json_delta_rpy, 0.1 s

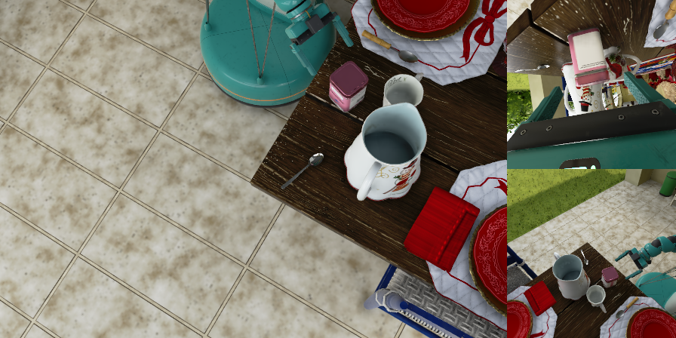R 311 433 127, 28 79 -54, -94 34 0, 110. Camera 933 729 1488, -19 -22 -96, -51 85 -9

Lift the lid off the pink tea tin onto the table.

{"arm": {"position": {"x": 0.4, "y": 0.0, "z": -0.6}}}
